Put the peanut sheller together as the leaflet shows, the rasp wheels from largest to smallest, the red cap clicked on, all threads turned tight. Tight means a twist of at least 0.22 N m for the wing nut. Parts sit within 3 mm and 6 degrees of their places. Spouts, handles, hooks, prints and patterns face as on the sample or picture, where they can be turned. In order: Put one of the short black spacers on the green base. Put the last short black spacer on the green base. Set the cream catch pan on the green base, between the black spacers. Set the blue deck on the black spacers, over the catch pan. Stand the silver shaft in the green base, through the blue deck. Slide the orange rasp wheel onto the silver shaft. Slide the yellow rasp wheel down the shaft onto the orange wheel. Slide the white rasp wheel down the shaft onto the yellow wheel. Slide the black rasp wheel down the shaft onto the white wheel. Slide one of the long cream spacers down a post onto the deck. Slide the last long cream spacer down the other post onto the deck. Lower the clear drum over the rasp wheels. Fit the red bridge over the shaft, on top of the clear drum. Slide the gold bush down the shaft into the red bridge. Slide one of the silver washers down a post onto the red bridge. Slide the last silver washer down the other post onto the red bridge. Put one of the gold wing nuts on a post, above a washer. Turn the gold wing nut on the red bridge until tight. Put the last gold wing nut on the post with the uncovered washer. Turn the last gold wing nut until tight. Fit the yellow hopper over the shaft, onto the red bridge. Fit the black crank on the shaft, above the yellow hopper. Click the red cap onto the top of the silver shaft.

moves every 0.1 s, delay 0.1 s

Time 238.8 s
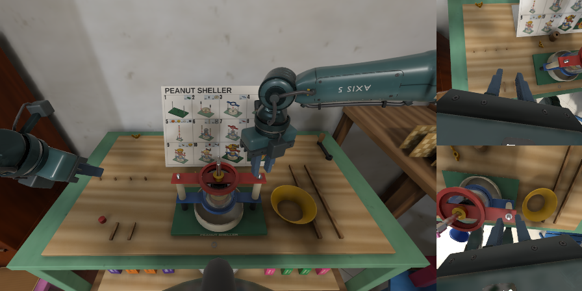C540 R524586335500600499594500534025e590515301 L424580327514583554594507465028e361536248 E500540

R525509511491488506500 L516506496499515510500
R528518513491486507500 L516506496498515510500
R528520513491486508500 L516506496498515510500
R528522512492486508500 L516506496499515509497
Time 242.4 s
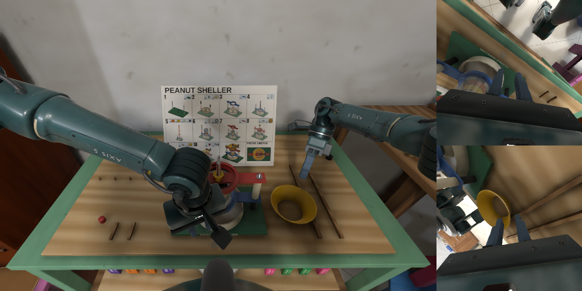C540 R564613351473584453544554572025e588547305 L486608306502600508406504467025e417525311 E500540

L511515502496518502500
L509515503497516501500
L508514504498514501500
L506511504498511501500
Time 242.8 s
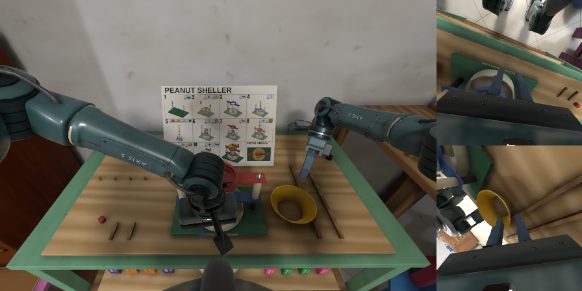C540 R564613351473584453544554572025e588547305 L491614307500600502400501492025e423530313 E500540

L504508503498508500500
hold
L500501500500501500500
hold
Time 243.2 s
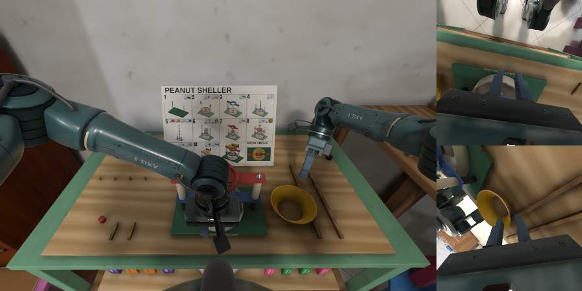C540 R564613351473584453544554572025e589547305 L492617308500600500400500502025e424532313 E500540

hold
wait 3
L500506500
L500512500e504504501
L500519500
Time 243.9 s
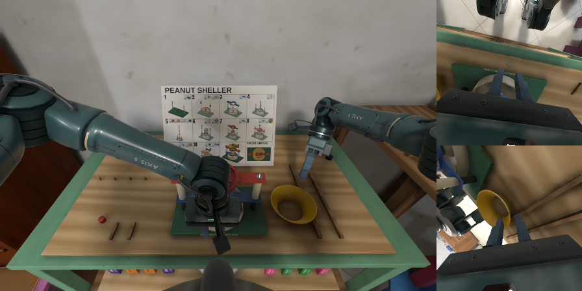C540 R564613351473584453544554572025e588547305 L492619308500600500400500502025e425533313 E500540

L501524500
L500523500
L500519500
L500514500
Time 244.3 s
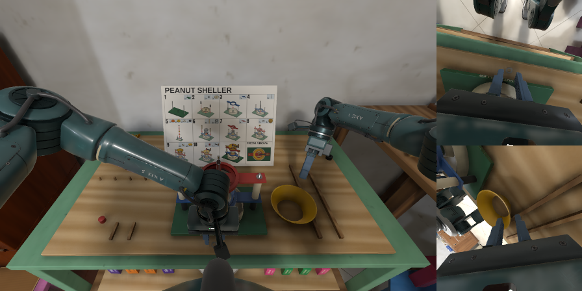C540 R564613351473584453544554572025e588547305 L492627308500600500400500502025e427538314 E500540

L500511500
L500506500
hold
hold
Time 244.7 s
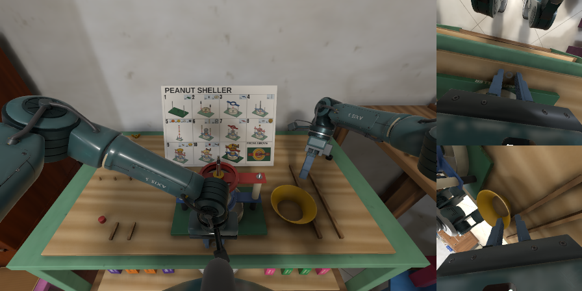C540 R564613351473584453544554572025e588547305 L492632308500600500400500502025e427541314 E500540

L500500500500500500497
hold
L500500500500500500497
hold
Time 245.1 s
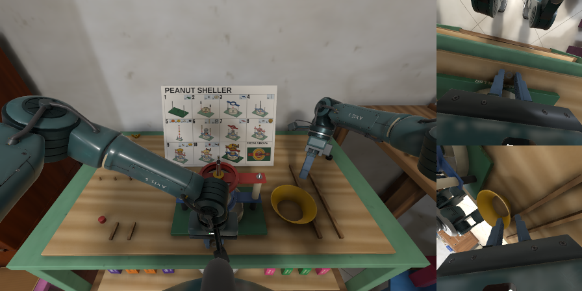C540 R564613351472584453544554572025e588547305 L492632308500600500400500502019e427541314 E500540

L500500500500500500497
hold
L500500500500500500497
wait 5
L500492500
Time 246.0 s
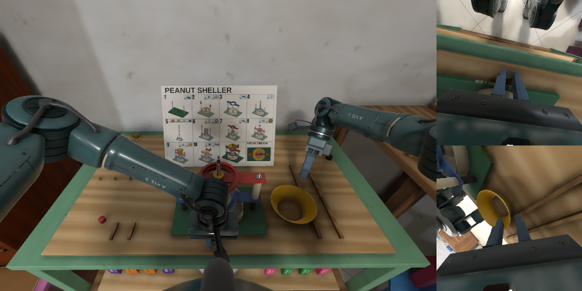C540 R564613351472584453544554572025e588547305 L492632308500600501400500502015e427541314 E500540

L499484499
L494474496500497500500
L488466492500493500500
L483459491500490500500
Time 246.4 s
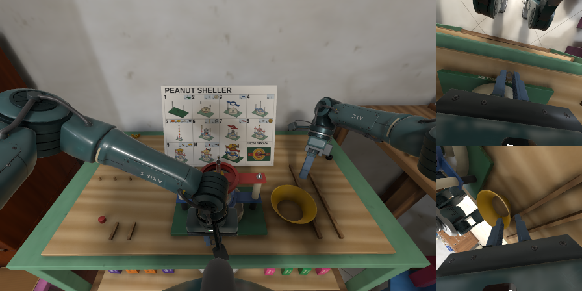C540 R564614351472584453544554571025e588547305 L490624307500600501400500499015e423534313 E500540

L478456493500488501500e473469490
L477456503500486500500e471469486
L478458515500486500500
L480463527499487500500
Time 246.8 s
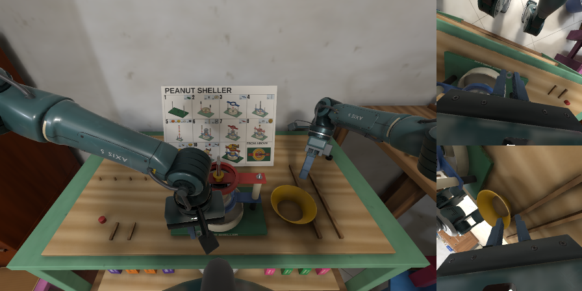C540 R564613351472584453544554571025e588547305 L481605307500600501402501480015e410521307 E500540

L483467536499488500500
L484470540500488501500
L485472540500488501500
L486476539500489500500
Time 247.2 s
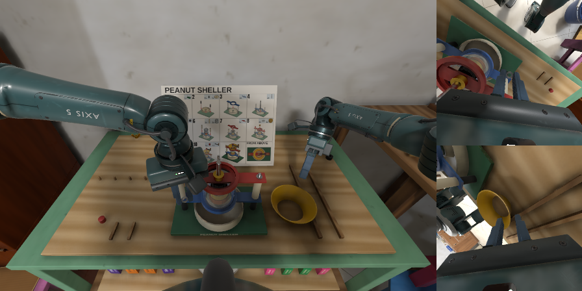C540 R564613351472584453544554572025e589547305 L474590322500600501408500462015e403517303 E500540

L487481535500491500500
L492496522500494500500
L497509508e501500501
L499510501e501500501
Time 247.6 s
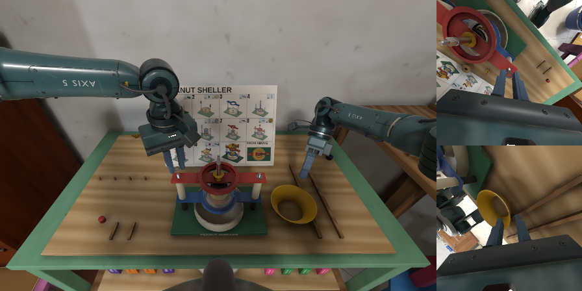C540 R564613351473584453544554572025e589547305 L469585334500600500413500451015e403517303 E500540

L500503500
hold
hold
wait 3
L500505500
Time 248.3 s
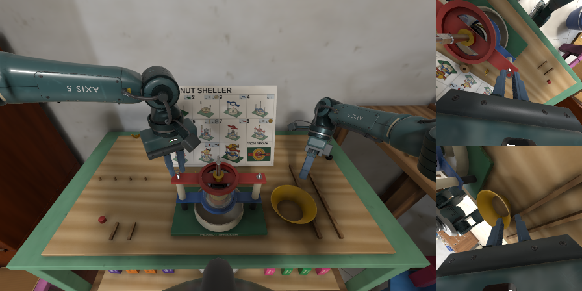C540 R564614351472584453544554571025e588547305 L469587334500600500413500451015e403517303 E500540

L501509500501500501500
L501509499
L500508500
L499507500
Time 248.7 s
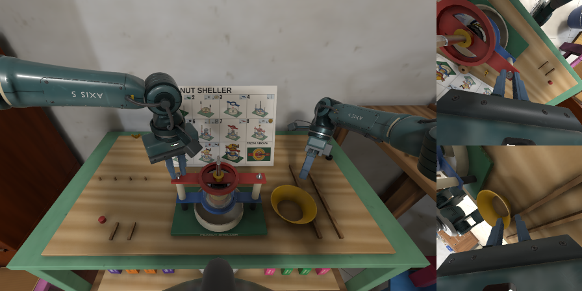C540 R564614351472584453544554572025e588547305 L469591334499600501413500451015e403518304 E500540

L500507500
hold
L500501500
hold
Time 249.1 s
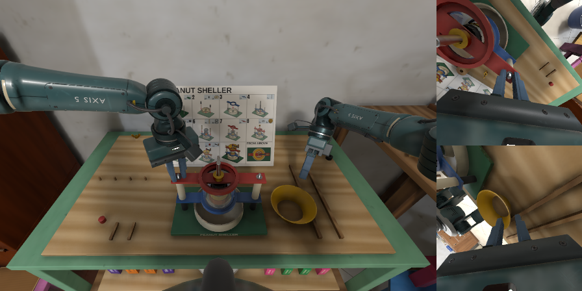C540 R564614351472584453544554572025e588547305 L469592334499600501413500451015e404519304 E500540

hold
L500500500500500500511
hold
hold
hold
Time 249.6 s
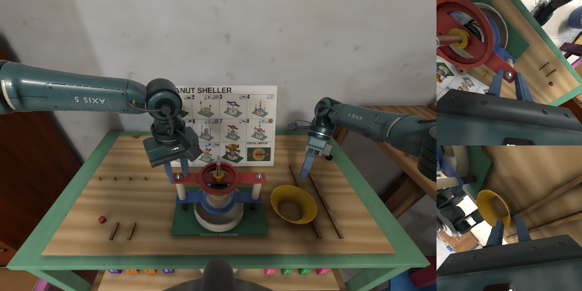C540 R564614351472584453544554572025e588547305 L469592334499600501413500451026e403519304 E500540

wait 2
L500492500
L500484500
L500479502500497500500
L500480503500493500500
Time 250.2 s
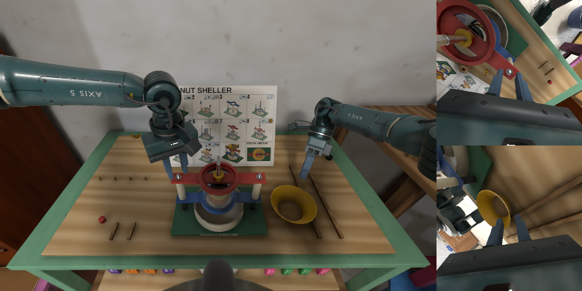C540 R564614351472584453544554572025e588547305 L469587334499600501413500450026e403517303 E500540

L501487506500489500500
L501495508500485500500
L501501509500482500500
L501503510500481500500
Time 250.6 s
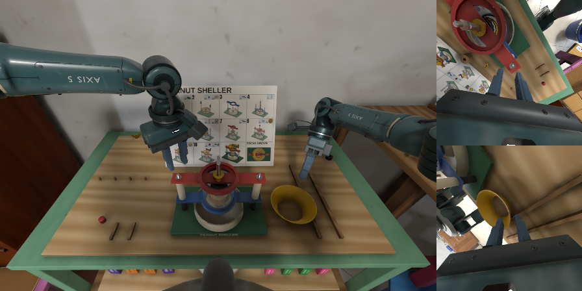C540 R564614351473584453544554572025e588547305 L470583337499600501426500433026e405516303 E500540

L501504509500482500500
L501504509500482500500e505498502
L501505508500482500500e505498502
L501505508500482500500e505500502
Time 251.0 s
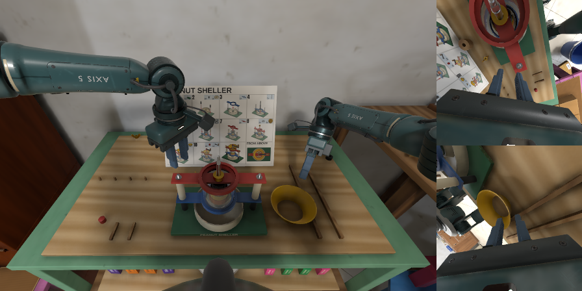C540 R564614351472584453544554572025e588547305 L470585341499600501447500415026e407516304 E500540

L501505508500482499500e504501502
L501505508501482500500
L501505508501482500500
L501506508500482500500
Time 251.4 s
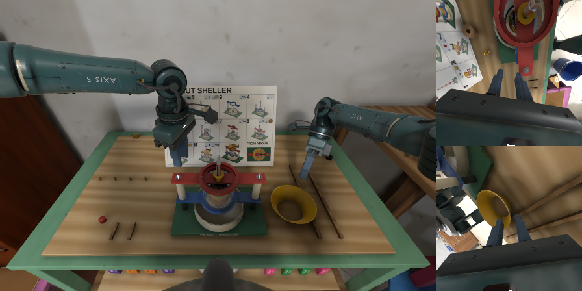C540 R564614351472584453544554572025e588547305 L470587345499600501473501404026e409516305 E500540

L501506508500482500500
L501506508500482500500
L501506507500482500500
L501507507500482500500
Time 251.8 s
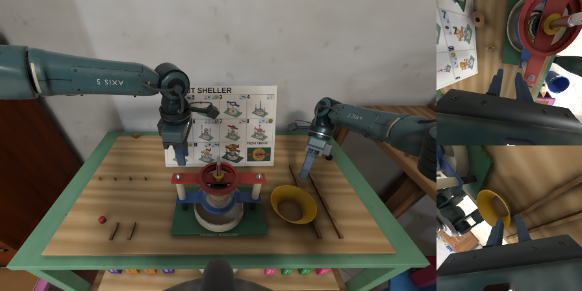C540 R564614351473584453544554572025e588547305 L471590348499600501500501400026e411517307 E500540

L501507507500482500500
L502507507500482500500
L502507507501482500500
L501508506501483500500
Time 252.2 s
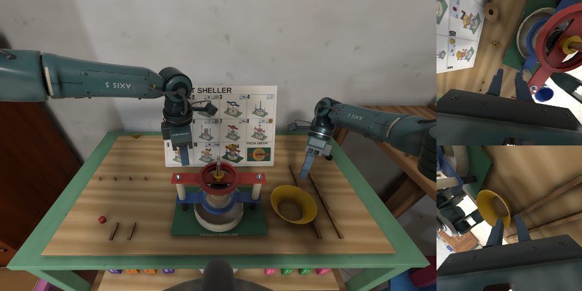C540 R564614351473584453544554572025e588547305 L471593351499600501527501404026e414519308 E500540

L501508506500483500500
L501508507500482500500
L502508507500482500500
L502509506500482499500e506501502
